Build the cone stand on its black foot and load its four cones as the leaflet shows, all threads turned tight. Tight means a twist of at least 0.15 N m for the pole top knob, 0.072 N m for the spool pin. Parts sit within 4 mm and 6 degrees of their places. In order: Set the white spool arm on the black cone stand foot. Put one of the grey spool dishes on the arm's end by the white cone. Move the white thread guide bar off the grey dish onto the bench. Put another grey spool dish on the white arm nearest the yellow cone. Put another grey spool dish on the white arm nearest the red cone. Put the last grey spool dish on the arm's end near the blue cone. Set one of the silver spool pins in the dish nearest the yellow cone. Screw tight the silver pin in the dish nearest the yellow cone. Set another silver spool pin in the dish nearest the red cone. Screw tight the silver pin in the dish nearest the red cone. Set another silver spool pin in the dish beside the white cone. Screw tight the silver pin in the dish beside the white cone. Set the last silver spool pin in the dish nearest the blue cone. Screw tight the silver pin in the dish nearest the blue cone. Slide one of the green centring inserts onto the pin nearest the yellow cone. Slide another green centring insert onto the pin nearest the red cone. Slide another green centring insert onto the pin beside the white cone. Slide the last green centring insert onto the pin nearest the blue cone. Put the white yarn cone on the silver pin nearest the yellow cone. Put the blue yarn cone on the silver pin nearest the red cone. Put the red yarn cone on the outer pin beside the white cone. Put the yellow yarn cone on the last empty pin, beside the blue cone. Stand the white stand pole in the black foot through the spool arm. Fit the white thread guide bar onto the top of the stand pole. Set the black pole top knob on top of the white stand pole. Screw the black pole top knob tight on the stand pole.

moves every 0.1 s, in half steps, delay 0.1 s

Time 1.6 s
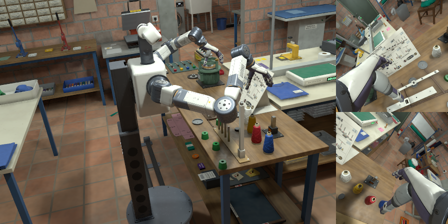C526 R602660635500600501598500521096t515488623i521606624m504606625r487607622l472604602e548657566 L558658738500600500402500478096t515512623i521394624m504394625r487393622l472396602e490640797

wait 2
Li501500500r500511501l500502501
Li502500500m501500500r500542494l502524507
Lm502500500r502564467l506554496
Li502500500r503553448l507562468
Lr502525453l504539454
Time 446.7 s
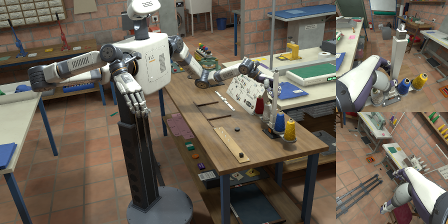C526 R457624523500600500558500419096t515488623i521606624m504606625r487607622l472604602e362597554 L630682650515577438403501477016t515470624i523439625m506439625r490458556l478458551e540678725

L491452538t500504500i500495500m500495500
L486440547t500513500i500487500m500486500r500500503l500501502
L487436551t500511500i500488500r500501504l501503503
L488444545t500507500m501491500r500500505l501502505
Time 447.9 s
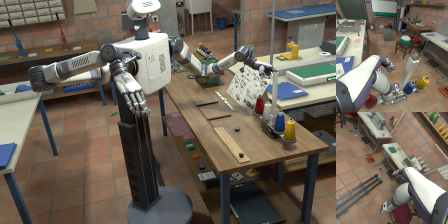C526 R457624523500600500558500419096t515488623i521606624m504606625r487607622l472604602e362597554 L627667662515577438403501477042t515482624i524424625m507424625r490459565l479461559e540673734

hold
hold
hold
hold
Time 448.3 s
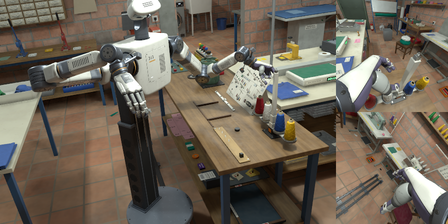C526 R457624523500600500558500419096t515488623i521606624m504606625r487607622l472604602e362597554 L627667662515577438403501477042t515482624i524424625m507424625r490459566l479461559e540673734

hold
hold
hold
hold
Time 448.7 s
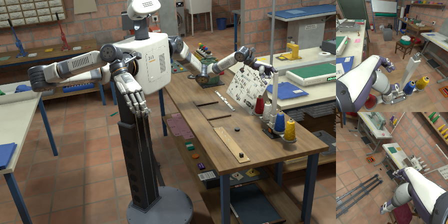C526 R457624523500600500558500419096t515488623i521606624m504606625r487607622l472604602e362597554 L627667662515577438403501477042t515482624i524424625m507424625r490459566l479461559e540673734

hold
hold
hold
hold
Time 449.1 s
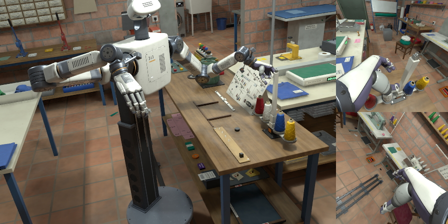C526 R457624523500600500558500419096t515488623i521606624m504606625r487607622l472604602e362597554 L627667662515577438403501477042t515482624i524424625m507424625r490459566l479461559e540673734

hold
hold
hold
hold
hold
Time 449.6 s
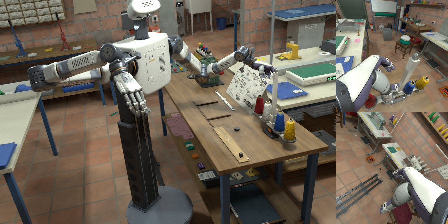C526 R457624523500600500558500419096t515488623i521606624m504606625r487607622l472604602e362597554 L627667662515577438403501477042t515482624i524424625m507424625r490459566l479461559e540673734

hold
hold
hold
hold
L492510520502500502500t500501500i500499500e488496521
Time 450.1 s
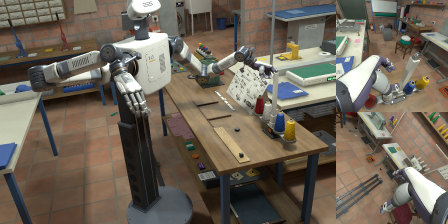C526 R457624523500600500558500419096t515488623i521606624m504606625r487607622l472604602e362597554 L627667662515577438403501477042t515482624i524424625m507424625r490459566l479461559e540673734

L483522540506500501500
L474536566511500502500
L466544582515500503500
L462550593517500505500
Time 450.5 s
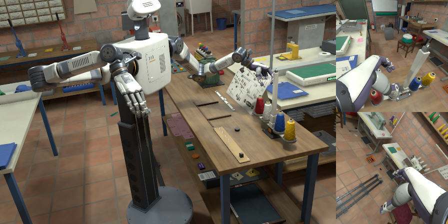C526 R457624523500600500558500419096t515488623i521606624m504606625r487607622l472604602e362597554 L622673673514581443403501477043t515483624i524424625m507424625r490459566l479461559e532672742

L461552597517502503500
L461554597517502505500
L461554597517500505500
L459554597517500505500
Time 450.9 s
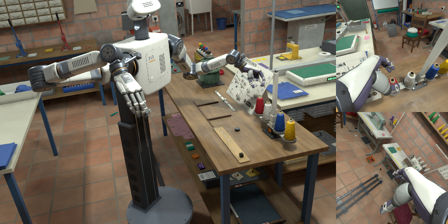C526 R457624523500600500558500419096t515488623i521606624m504606625r487607622l472604602e362597554 L614684692512587452402501478043t515483624i524424625m507424625r490459566l479461559e518671752

L459556597517500503500
L459556597517500503500
L461556597517500505500e431478531
L461554597517502505500
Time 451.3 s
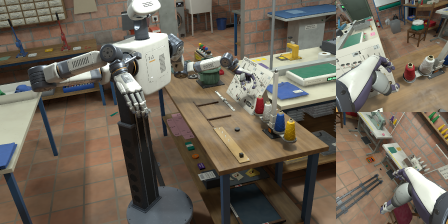C526 R457624523500600500558500419096t515488623i521606624m504606625r487607622l472604602e362597554 L606695712509592462402501478043t515483624i524424625m507424625r490459566l479461559e503669757

L462556599519502505500
L461556597517500505500
L461556597517500505500
L461554597517500503500
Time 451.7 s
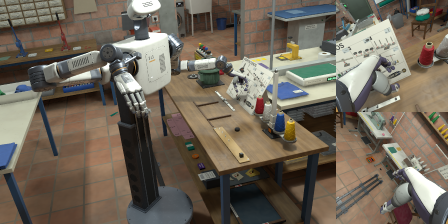C526 R457624523500600500558500419096t515488623i521606624m504606625r487607622l472604602e362597554 L598706731506596473402500479043t515483624i524424625m507424625r490459566l479461559e491664761

L459556597517500503500
L459554597517500503500
L461556595517500505500
L461554595519500505500
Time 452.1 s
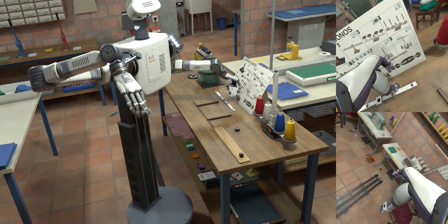C526 R457624523500600500558500419096t515488623i521606624m504606625r487607622l472604602e362597554 L590717751504599484402500479043t515483624i524424625m507424625r490459566l479461559e483660763

L461556597519500505500e473500495
L462552593517500503500e476506490
L467548584515500503500e485502495
L472538568513500504500e492494501
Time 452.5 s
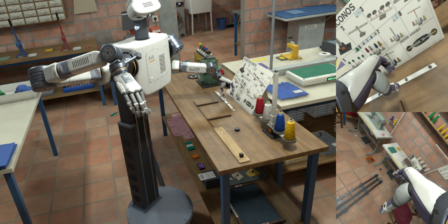C526 R457624523500600500558500419096t515488623i521606624m504606625r487607622l472604602e362597554 L583727769501600495402500480043t515483624i524424625m507424625r490459566l479461559e479660763

L479530553511500502500
L489518529
hold
hold
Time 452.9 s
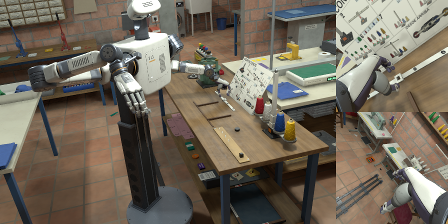C526 R457624523500600500558500419096t515488623i521606624m504606625r487607622l472604602e362597554 L580731776500600500402500480043t515483624i524424625m507424625r490459566l479461559e478659763

hold
hold
hold
L500516498
L501530496500502500500
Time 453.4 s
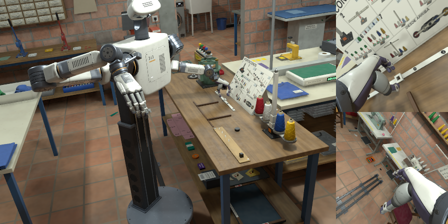C526 R457624523500600500558500419096t515488623i521606624m504606625r487607622l472604602e362597554 L580732776500600500402500480043t515483624i524424625m507424625r490459566l479461559e478659763

L499540496
L502534498
L500522500
hold
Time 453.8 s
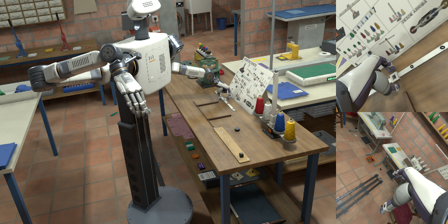C526 R457624523500600500558500419096t515488623i521606624m504606625r487607622l472604602e362597554 L580738776500600500402500480043t515483624i524424625m507424625r490459566l479461559e480662761

hold
L500500500
hold
Lt500495500i500505500m500505500
hold
Li500505500m500505500
